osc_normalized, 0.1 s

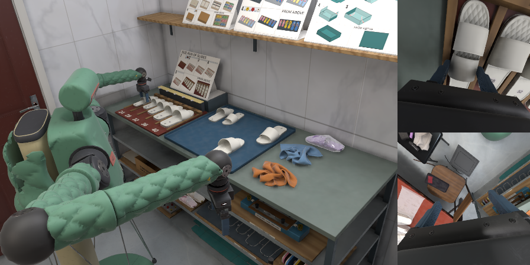R 491 -552 276, 0 0 -100, 0 100 0, 110. L 365 1083 43, 0 0 -100, 49 -87 0, 62. Base. Camera 296 -1325 1043, 17 86 -49, 97 -23 -8

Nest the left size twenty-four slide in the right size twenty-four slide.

[0.000, 0.000, 0.000, 0.000, 0.000, 0.000, -1.00, -0.004, 0.001, -0.001, 0.000, 0.000, 0.000, -0.40, 0.000, 0.000, 0.000]
